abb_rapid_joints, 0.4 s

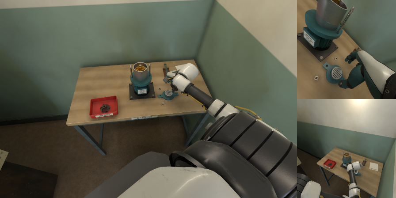R joints -7 47 99 30 -55 28, 428 -489 96, 0 0 -100, 96 -28 0, 68, tips 15 5 124, 23 88 126, 6 88 125, -10 40 66, -21 40 59. Torso joints 418. Base. Head -36 54. Camera 52 -50 732, 48 -35 -81, -59 -81 0
MoveAbsJ [-6.8,46.7,98.6,29.5,-55.0,27.8], vmax, fine, tool0;
g_MoveTo 67.9;
Set_thumb [15.2,5.3,124.4];
Set_index [23.2,88.3,125.8];
Set_middle [6.3,88.2,125.2];
Set_ring [-10.0,40.2,65.7];
Set_little [-21.3,39.5,59.1];
Set_torso [418.4];
Set_base [0.0,0.0,0.0];
Set_head [-36.1,53.5];

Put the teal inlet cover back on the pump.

MoveAbsJ [-6.0,43.8,94.8,29.6,-52.2,23.1], vmax, fine, tool0;
g_MoveTo 68.1;
Set_thumb [15.4,5.0,124.4];
Set_index [23.3,88.1,125.8];
Set_middle [6.3,88.4,125.2];
Set_ring [-10.1,40.2,65.8];
Set_little [-21.1,39.5,59.1];
Set_base [-0.1,-0.1,0.0];
